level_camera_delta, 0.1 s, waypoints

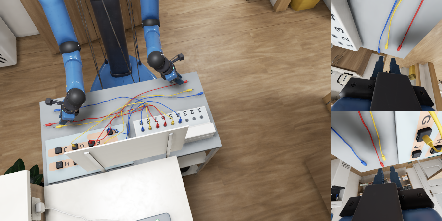R -456 1144 453, -52 85 -11, 17 -3 -98, 21. L 108 1132 675, 54 84 4, -24 11 96, 21. Base. Camera 1248, 3 91 41, 100 -3 0

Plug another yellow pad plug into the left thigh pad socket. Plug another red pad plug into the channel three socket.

R502519510499496518500 L493520523510501484500 B501500500
